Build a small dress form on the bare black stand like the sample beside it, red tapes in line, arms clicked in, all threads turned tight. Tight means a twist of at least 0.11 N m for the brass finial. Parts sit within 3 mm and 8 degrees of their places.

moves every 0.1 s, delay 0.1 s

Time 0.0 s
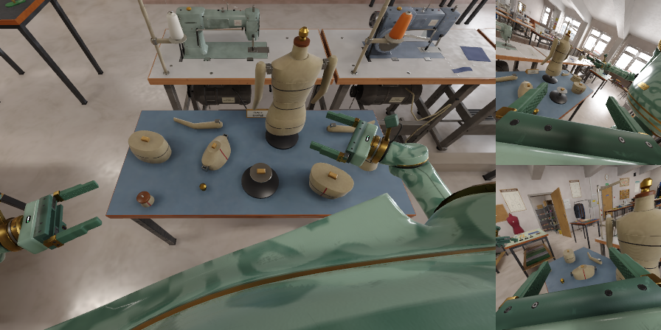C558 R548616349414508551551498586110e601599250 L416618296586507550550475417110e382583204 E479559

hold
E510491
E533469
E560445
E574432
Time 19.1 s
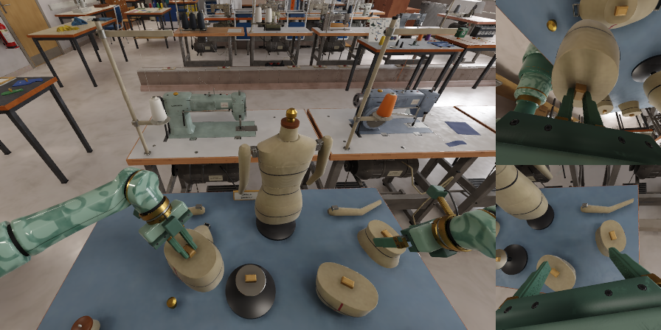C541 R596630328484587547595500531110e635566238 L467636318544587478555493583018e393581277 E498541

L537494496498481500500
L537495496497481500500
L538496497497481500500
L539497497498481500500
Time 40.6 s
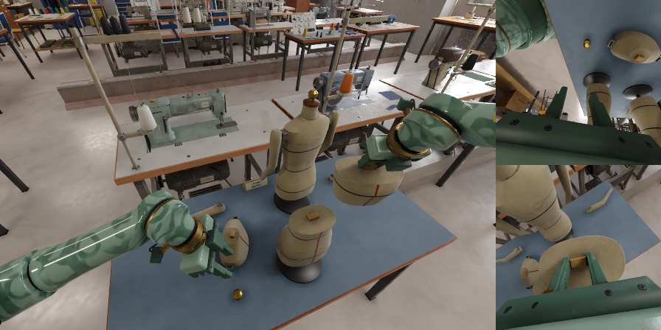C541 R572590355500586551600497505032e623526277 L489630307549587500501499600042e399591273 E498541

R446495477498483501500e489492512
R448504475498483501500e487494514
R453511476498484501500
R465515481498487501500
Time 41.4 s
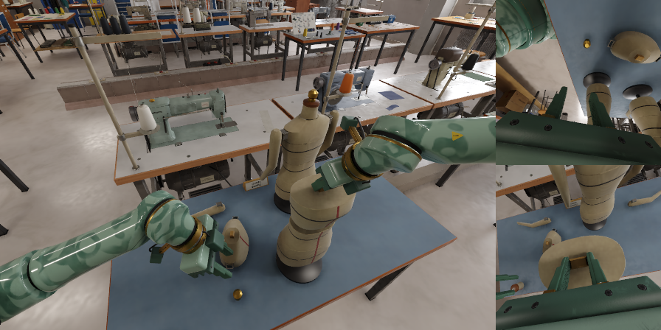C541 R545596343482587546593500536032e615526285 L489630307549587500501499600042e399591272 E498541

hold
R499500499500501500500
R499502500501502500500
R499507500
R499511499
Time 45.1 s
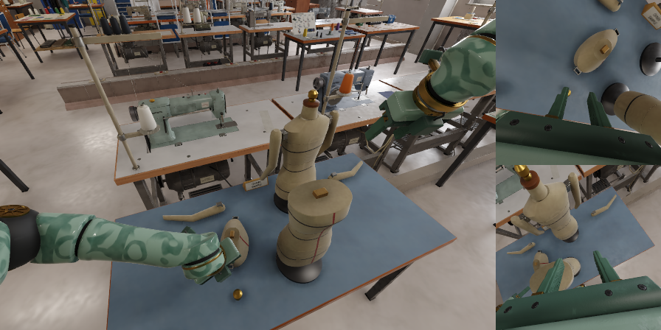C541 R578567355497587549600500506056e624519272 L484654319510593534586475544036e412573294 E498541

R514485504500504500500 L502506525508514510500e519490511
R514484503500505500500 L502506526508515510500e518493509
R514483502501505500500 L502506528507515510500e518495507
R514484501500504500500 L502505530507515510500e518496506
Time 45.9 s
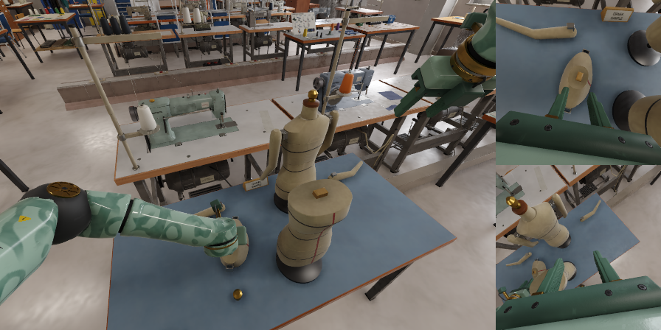C541 R589554357503587549600500494056e625515268 L486660344503586550600497500036e428569300 E498541

R505493499 L502506516503506503500
L500503507
hold
L500500499500500500500
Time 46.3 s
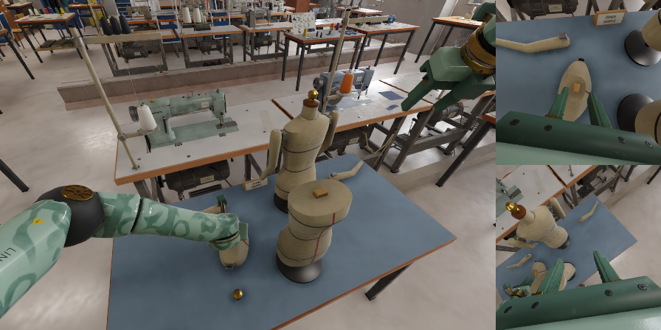C541 R591553357504587549600500493056e625515268 L486662349503585552600500495036e431571300 E498541

hold
hold
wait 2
L499500499
hold
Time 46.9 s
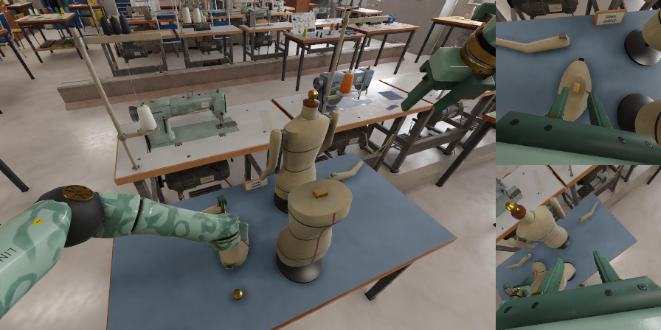C541 R591553357504587549600500493056e625515268 L487662349503585552600500495036e431571300 E498541

hold
hold
L499508502
L498517505499500500500
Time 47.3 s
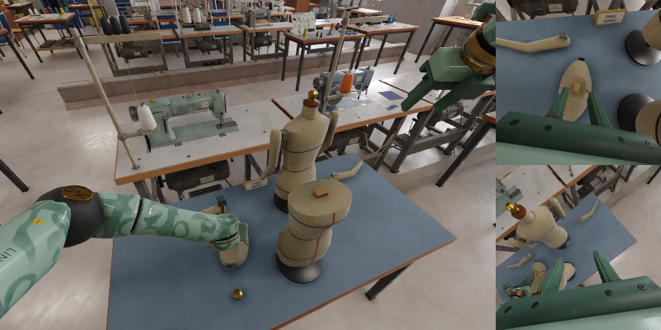C541 R590553357504587549600500493056e625515268 L486663349503585552600500495036e431572300 E498541

L498521508
L499519510
L500517510
L501514508
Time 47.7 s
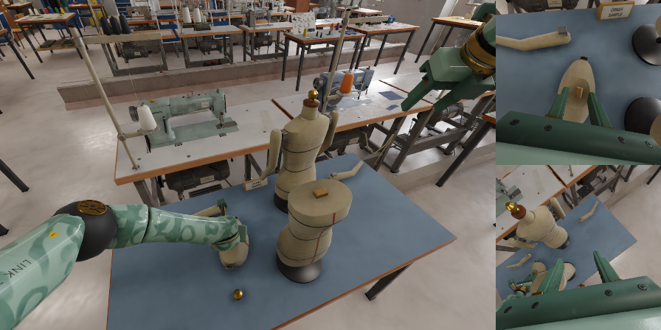C541 R591553357504587549600500493056e625515268 L486672353503586551600500495036e436578297 E498541

L500508505
L500502501
hold
L500499500500500500464
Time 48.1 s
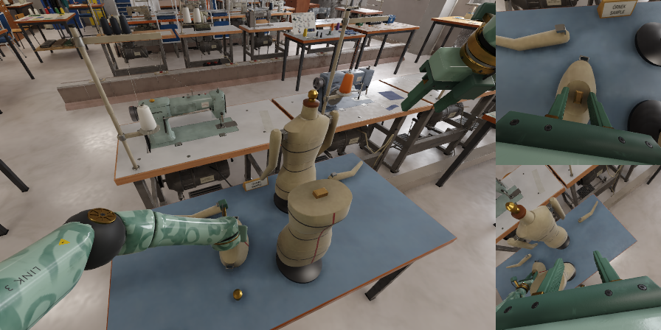C541 R591553357504587549600500493056e625515268 L486674354503586551600500495036e438580296 E498541

hold
hold
hold
L499498500
L499490500
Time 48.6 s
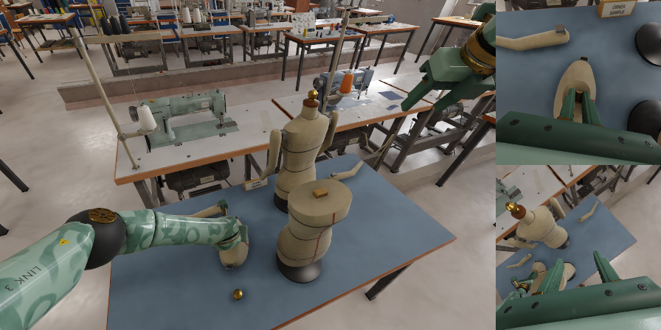C541 R590553357504587549600500493056e625515268 L486674354503586551600500494014e438580296 E498541

L500479500
L501470499e488476511
L501466499
L500470500
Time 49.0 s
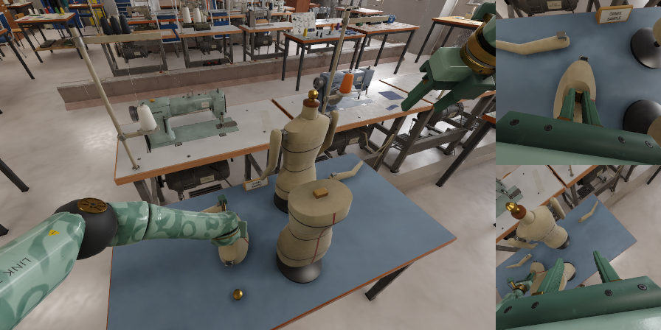C541 R591553357504587549600500493056e625515268 L486665354503586551600500495014e433572300 E498541

L500478500
L500488499
hold
hold
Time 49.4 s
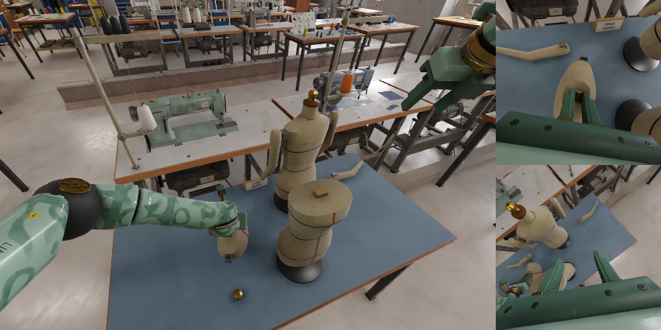C541 R591553357504587549600500493056e625515268 L486657354503586551600500495014e431567301 E498541

hold
L501486502500502500500
L502471504500503500500
L503457508500505501500
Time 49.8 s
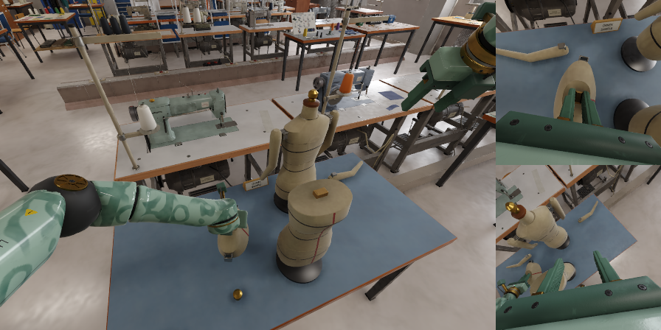C541 R591553357504587549600500493056e625515268 L487652355504586551600500492014e429564302 E498541

L504450511499507502500e494463508
L506445513499509502500e495460507
L508445513499510501500e495462504
L510445512499512501500
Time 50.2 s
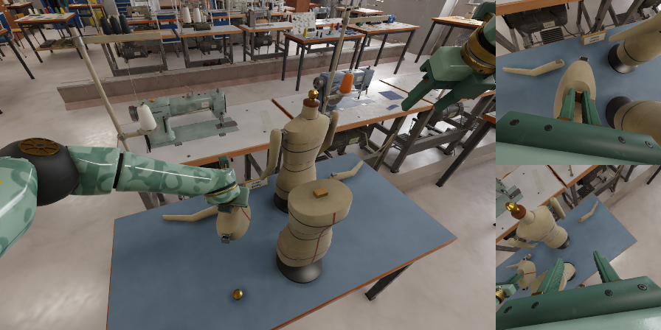C541 R590553357504587549600500493056e625515268 L489631360508587548598502480014e427548305 E498541

L512445511499513501500
L516445509499514501500
L519446507499514501500
L523447503499515501500
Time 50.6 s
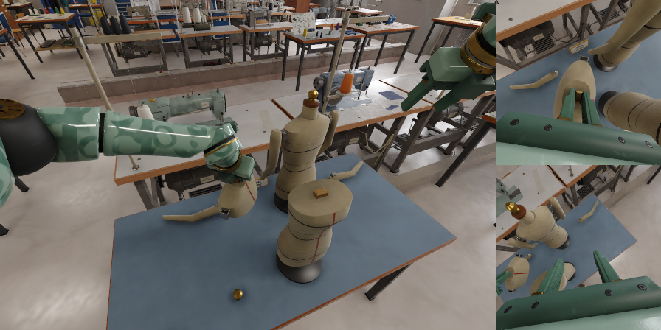C541 R591553357504587549600500493056e625515268 L495609364516588544592503461014e427536305 E498541

L525448500499516500500
L529450496500517499500
L532453492500518499500
L536457488500518499500
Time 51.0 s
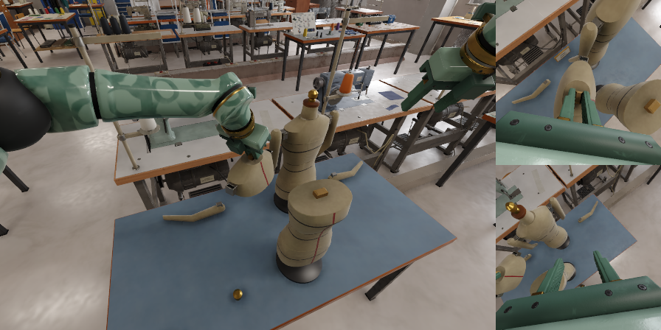C541 R591553357504587549600500493056e625515268 L507588363526589538580502439014e432526304 E498541

L540462484500518498500
L543468480500519497500
L544473476501519497500
L545480473501518497500
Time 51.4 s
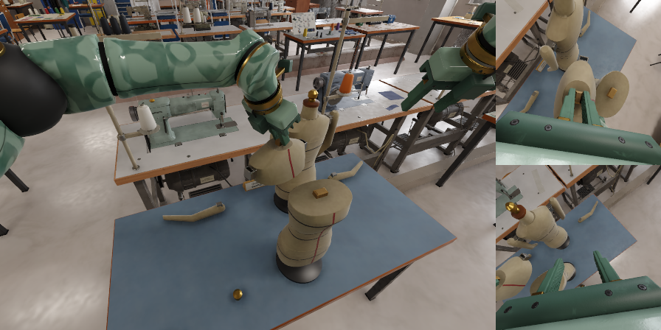C541 R591553357504587549600500493056e625515268 L525574355538588528560500420014e441522304 E498541

L547487470502518497500
L543499472502516497500
L537510474501514497500
L523516483501509498500
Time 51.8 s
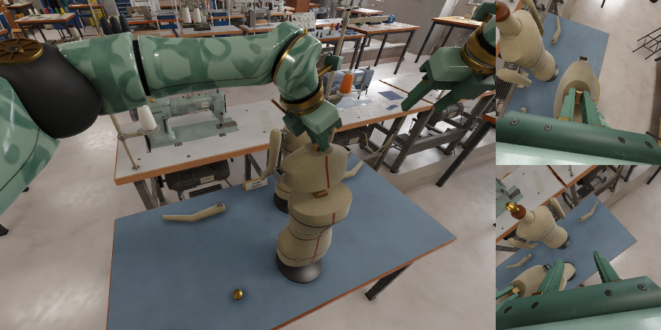C541 R590553357504587549600500493056e625515268 L543573344547586520539500408014e450525303 E498541

L511518491501504499500
L503512496
hold
L499499499500500500500
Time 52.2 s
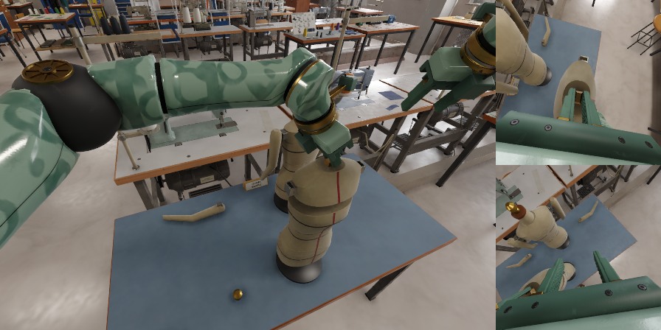C541 R590553357504587549600500493056e625515268 L546579341549585519536500407014e452528304 E498541

hold
hold
L498502498
L497506496500500501500
L498510496
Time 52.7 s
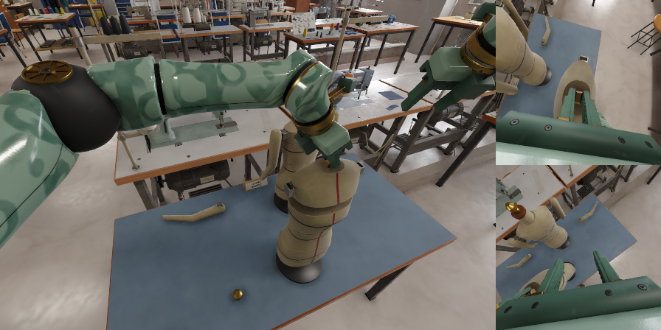C541 R590553357504587549600500493056e625515268 L546580340548586519536500407014e452528304 E498541

L499512498
L500512499
L499513499
L500511500500500500500
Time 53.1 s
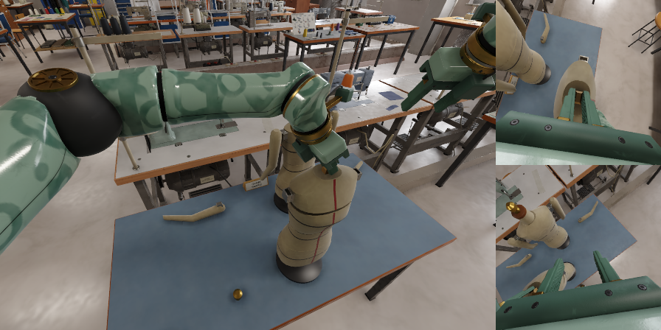C541 R591553357504587549600500493056e625515268 L546586340548586518536500407014e452531305 E498541

hold
hold
hold
L500502500500500500522
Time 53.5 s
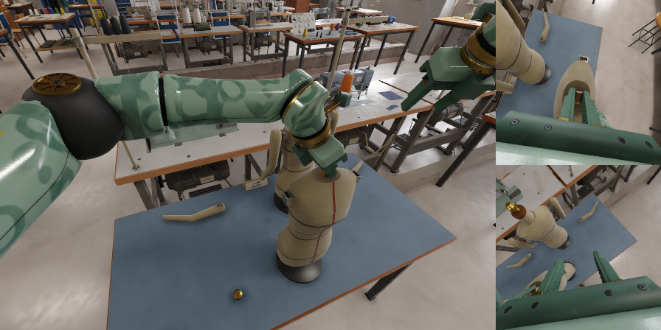C541 R591553357504587549600500493056e625515268 L546586340548586518536500407014e451531305 E498541

hold
hold
hold
L499499499
L494489497
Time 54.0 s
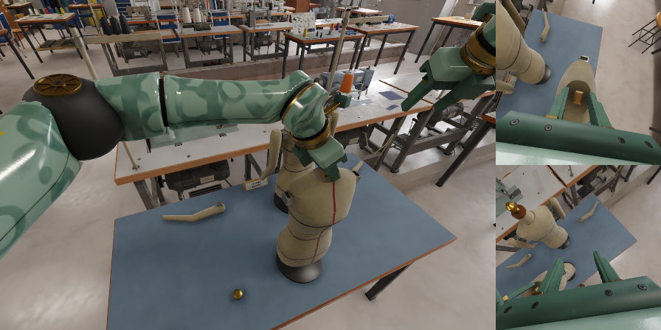C541 R591553357504587549600500493056e625515268 L546586340548586518536500407036e451531305 E498541

L487478496
L481474498499500500500
L477477503497500501504
L471489514496500501500
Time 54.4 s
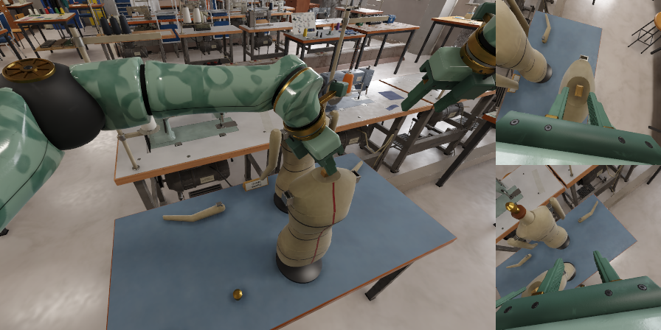C541 R591553357504587549600500493056e625515268 L540578339548586518536499407037e444526304 E498541

L466502524495499500504
L462512530496499500500
R499499500 L461518530498499501503
L460521529
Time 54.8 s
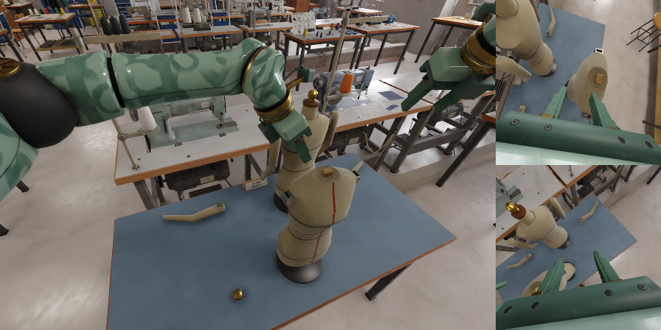C541 R591553357504587549600500493056e625515268 L525580350548587513537494407047e436530305 E498541

L459522528501498500500
L458523527
L458523526502499500500
L459522524503499500500
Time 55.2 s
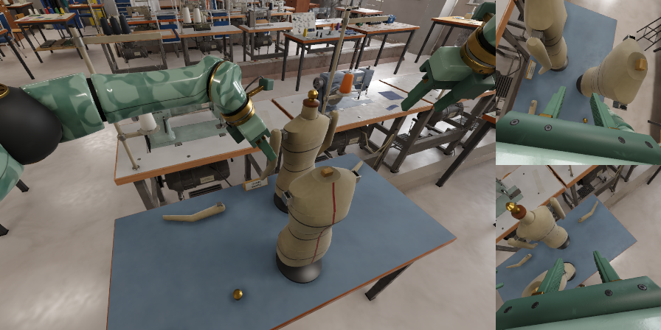C541 R590553357504587549600500493056e625515268 L508589361547587515538495408047e427537305 E498541

L460521522504499500500
L468516516504499500500
L478511511
L489506505
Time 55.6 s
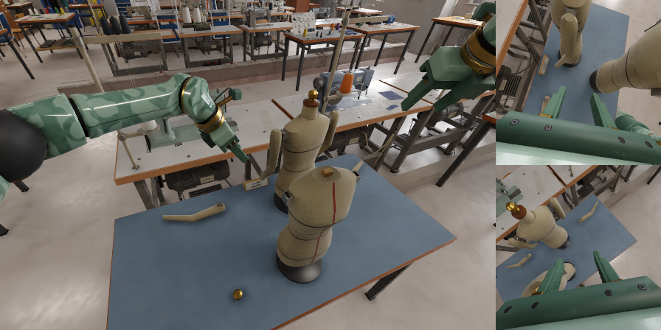C541 R590553357504587549600500493056e625515268 L493597370548586519539499408047e420542303 E498541

L496502502
hold
hold
hold
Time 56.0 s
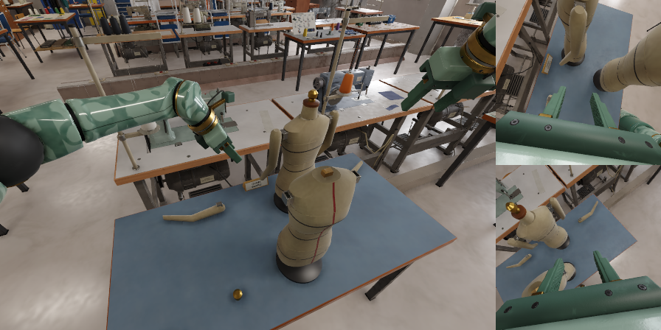C541 R590553357504587549600500493056e625515268 L491599371547586520540499408047e420542303 E498541

hold
R500501499 L501500499
R500505500e501508502 L501505499e499504501
R500511500e502518503 L500511500e498511502
R500517500e503526504 L499517501e497518502
R500520501e503529504 L500520501e497521503
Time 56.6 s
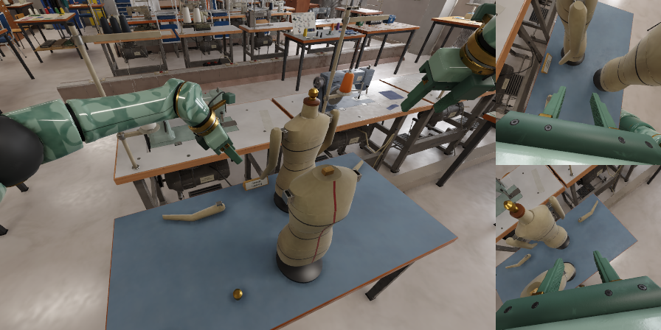C541 R591553356504587549600500493056e626518268 L491599370547586520540499408047e420543304 E498541

R500525500e503532505 L500525499e496525503
R500526500e503533505 L500527499e496526503
R500523500e503529504 L500523500e496523503
R499521500e502526504 L500521500e496521504
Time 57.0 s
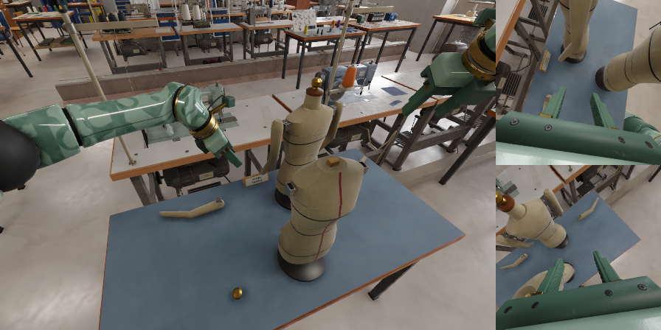C541 R591555354504587549600500493056e627523268 L491601368547586520540499408047e418545302 E498541

R500520499e502526504 L500520500e496521504
R500522499e502527504 L500522499e496523504
R500520500e502525504 L500520499e496521504
R500518500e501524504 L500518500e496520504
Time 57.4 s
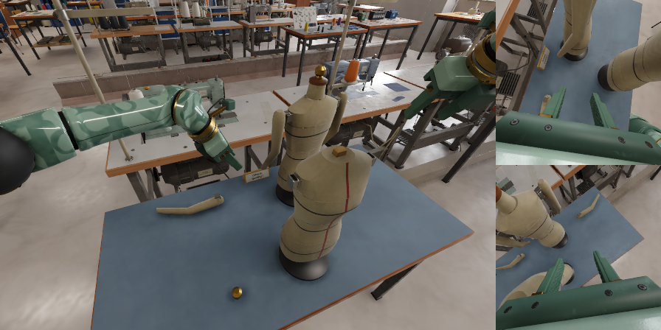C541 R591555351504587549600500492056e628525266 L492601365547586520540499408047e416545301 E498541

R500520499e502525504 L500519500e496521505
R500520499e502526504 L500520499e495522505
R500520500e502527505 L500520500e495522505
R500520500e502527505 L500520500e495522505
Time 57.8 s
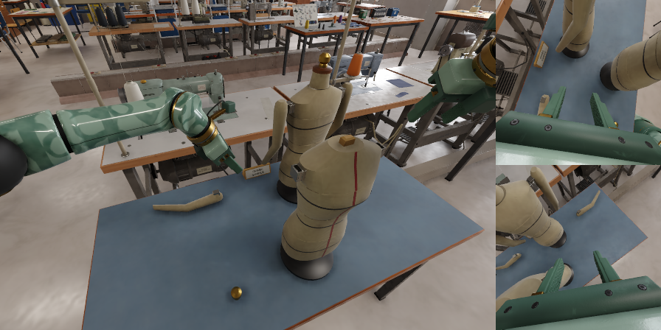C541 R591555348504587549600500493056e629527265 L492601362547586520540499408047e415545300 E498541

R500522500e502528505 L500522499e495523505
R500521499e502527505 L500521499e495522505
R500520499e502526504 L500520499e495522505
R500518499e502525505 L499518499e495521505
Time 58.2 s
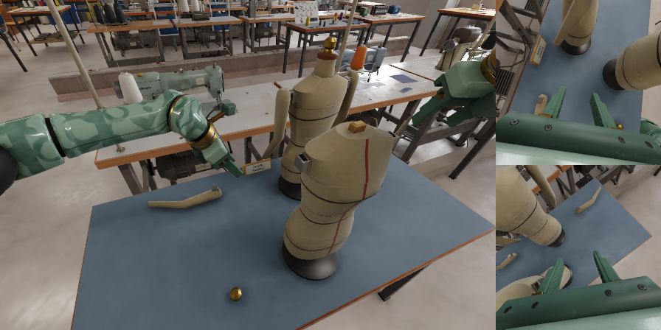C541 R591555345504587549600500492056e630530262 L492601358547586520540499408047e412546298 E498541

R500518499e502525505 L500518499e495521505
R500518499e502525505 L500518500e495521506
R500516499e502527506 L500516499e494521506
R500511499e501524506 L500511499e494518505
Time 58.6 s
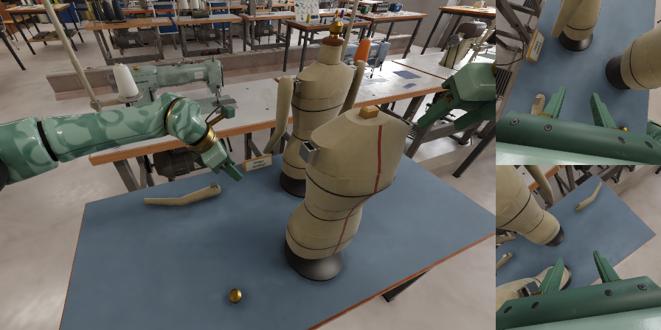C541 R591554340504587549600500493056e631532260 L492600354547586520540499408047e410546297 E498541

R500505498e501516504 Le497511503
hold
hold
hold
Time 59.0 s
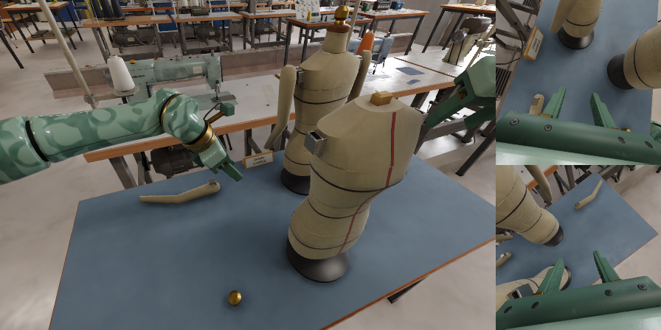C541 R591551338504587549600500493056e632532259 L492597352547586520540499408047e409544295 E498541

hold
hold
L493508507501499500500
L486517516
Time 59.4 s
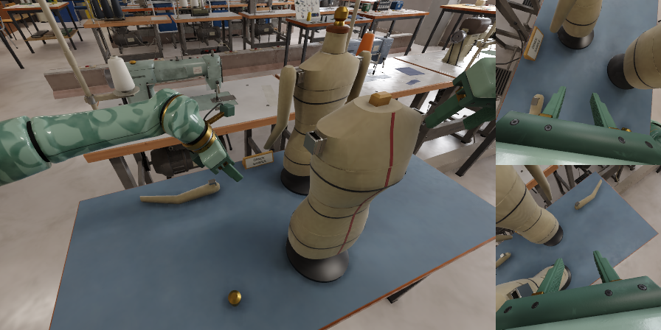C541 R591552338504587549600500493056e631532260 L491599353547586520540500408047e409545296 E498541

L477526523500498500500
L471530526
L466532526500498501500
L463532523501498501500
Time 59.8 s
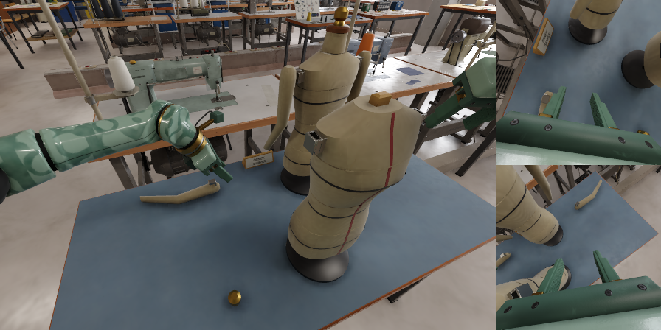C541 R591552338504587549600500493056e632532259 L481609362547586521542499409047e410552295 E498541

L463532519501498500500
L464531516
L474527512
L486521508500499501500
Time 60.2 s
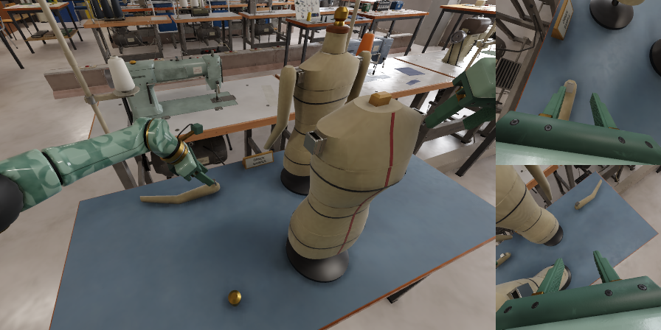C541 R591552338504587549600500493056e632532259 L466622370546586522543500410047e411559294 E498541

L495512504
hold
hold
hold
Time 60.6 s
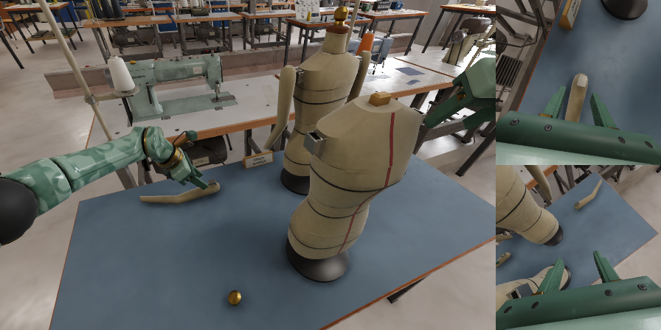C541 R591552338504587549600500493056e632532260 L464627372546586522544500410047e413561294 E498541

L505508501501500500500
L509517502
L512522503
L511520504
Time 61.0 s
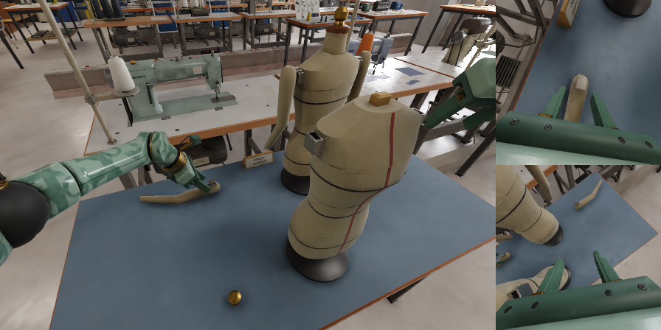C541 R591552338504587549600500493056e632532259 L467633373546586523544501410047e418564295 E498541

L510518504
L508515503
L505509501
hold
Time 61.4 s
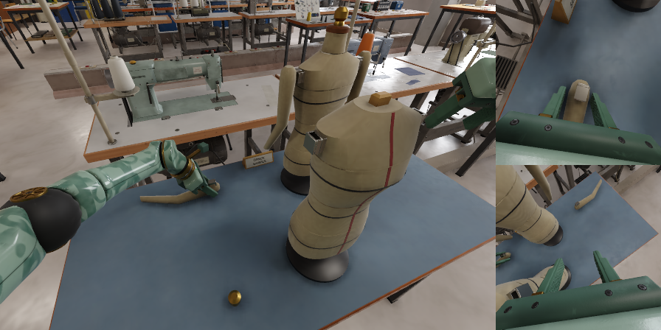C541 R591552338504587549600500493056e631532259 L471639374546586523544501410047e426568296 E498541

hold
L500499500500501500497
hold
L500500500500500500497
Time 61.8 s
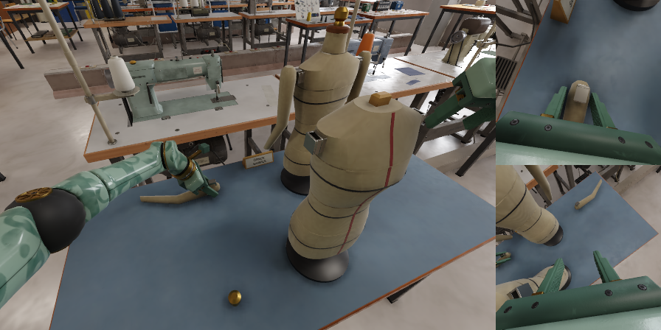C541 R591552338504587549600500493056e631532259 L471639374546586522543501410044e427568296 E498541

hold
L500499499500500500497
hold
L500499500500500500497
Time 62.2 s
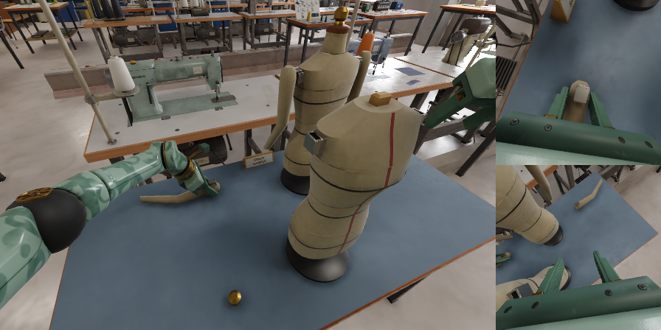C541 R591552338504587549600500493056e632532260 L471639374546586523543501410038e427568296 E498541

hold
L500497499
L500487497500501502500
L500475493499501505500
